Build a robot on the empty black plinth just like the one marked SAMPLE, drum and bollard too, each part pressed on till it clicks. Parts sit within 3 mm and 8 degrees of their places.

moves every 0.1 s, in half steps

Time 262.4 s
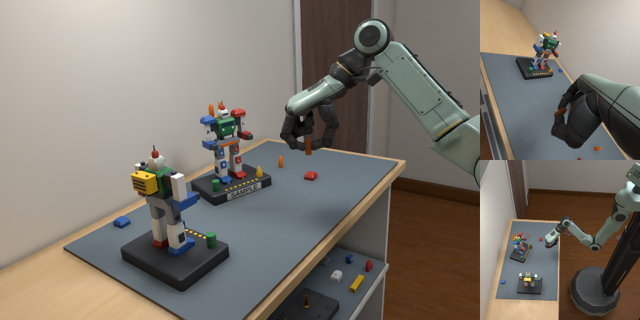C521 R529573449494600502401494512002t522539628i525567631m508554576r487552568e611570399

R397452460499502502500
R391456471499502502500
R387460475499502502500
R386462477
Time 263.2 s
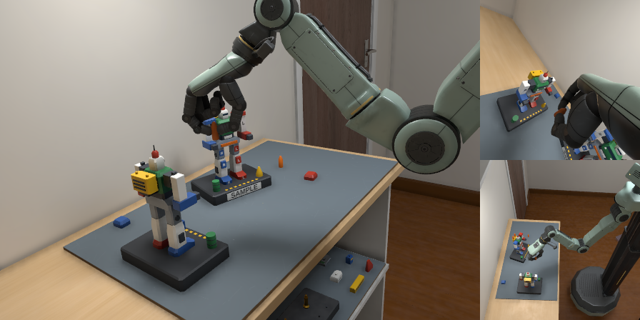C521 R483556435494600501401494515002t522539628i525567631m508554576r487552568e576557406

R394466452500502503500
R395468447
R398476444
R405490442
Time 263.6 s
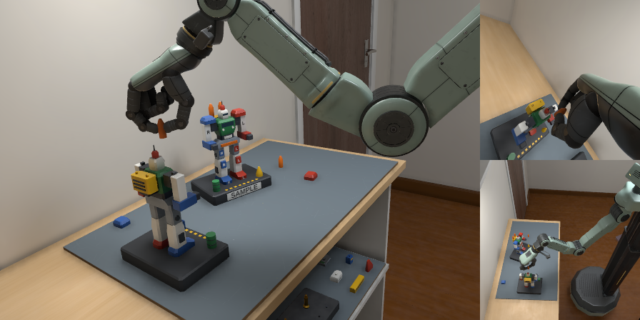C521 R457549421494600501401494516002t522539628i525567631m508554576r487552568e559546402

R424520451502502501500
R446546465
R473554482
R493546496
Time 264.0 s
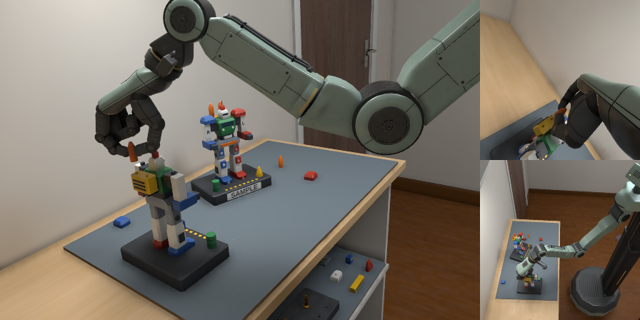C521 R447557414495600502402495517002t522539628i525567631m508554576r487552568e554543397

R500530503
R500514503500500503500
R500506503
hold
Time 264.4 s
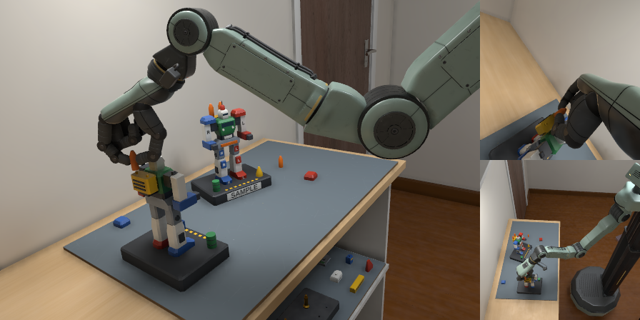C521 R447561414493600502402493517002t522539628i525567631m508554576r487552568e556545396

hold
hold
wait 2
R500500500502500501500
R502500501500500503500
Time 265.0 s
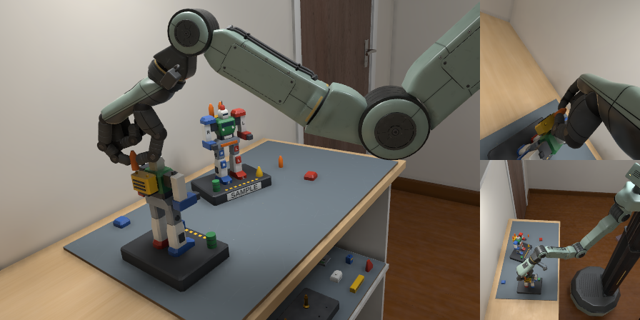C521 R447561414493600502402493517002t522539628i525567631m508554576r487552568e557545396

R502504501
R502506501
R500506500
R500506500
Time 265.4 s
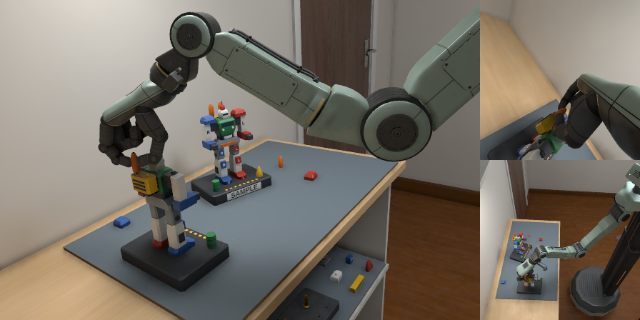C521 R447562414492600502402492517002t522539628i525567631m508554576r487552568e557546396

R500508500
R500508500
hold
hold
R500510500501500496500t502512495i502487492
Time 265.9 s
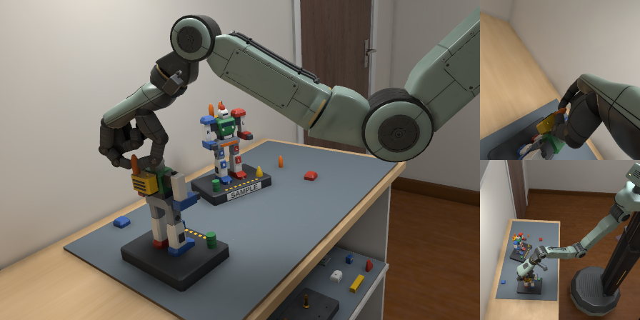C521 R447563414492600502402492517002t522539628i525567631m508554576r487552568e558546396

R499516502501500490500
R499522502501500490500t502513495
R500526500501500493500
hold
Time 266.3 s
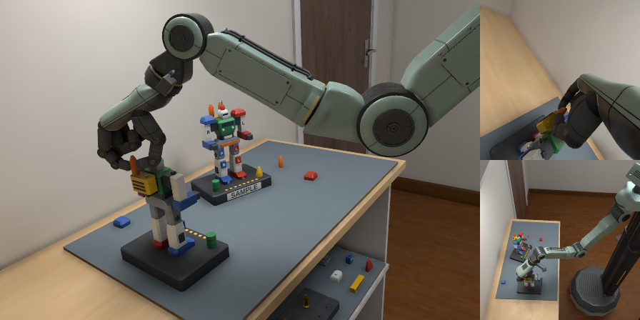C521 R447564414497600503401496517002t523539627i525567630m508554576r487552568e555544396

hold
R503512503499500502500
R504504501499500507500
R504498501499498507500
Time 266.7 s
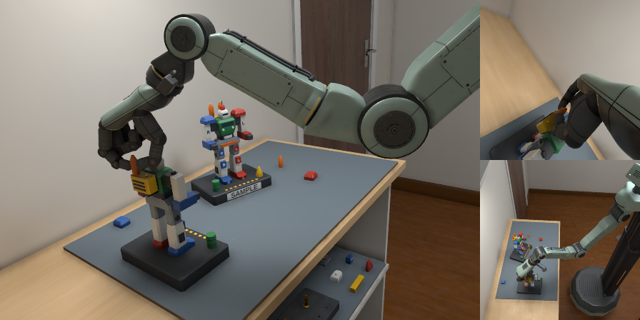C521 R447564414496600502402495517001t523540627i525566630m508554576r487552568e557545396

R503494500500498506500
R502494501
R500496500
hold
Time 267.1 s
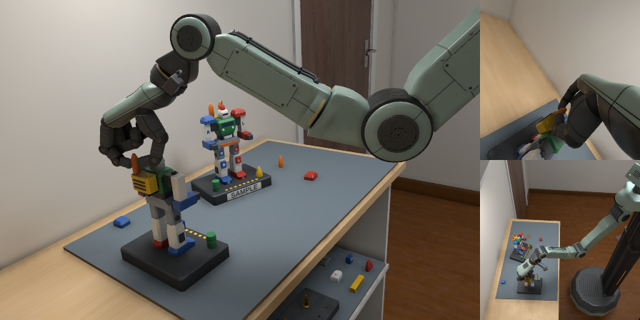C521 R447563414492600503402492516001t522540628i525567630m508554576r487552568e558546396

hold
R500502500
R500504500
R500504500
hold
